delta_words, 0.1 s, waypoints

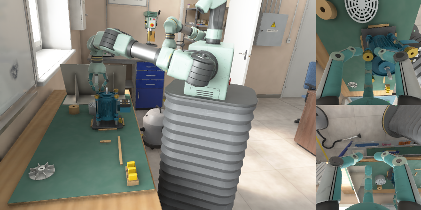R 84 261 1476, 0 100 -1, -36 -1 -93, 31, tips 0 -23 147, 20 12 146, -20 12 147. L -307 378 1174, 0 100 -1, 80 0 60, 31, tips 0 23 147, 20 -12 146, -20 -12 147. Base. Camera 576, 2 36 93, 100 -6 0

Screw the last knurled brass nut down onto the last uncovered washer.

R right 0 tipaway 0 close 1t500500500i499500500m500500500 L left 1 ccw 49 open 1t500500500i500500500m500500500 B500500500
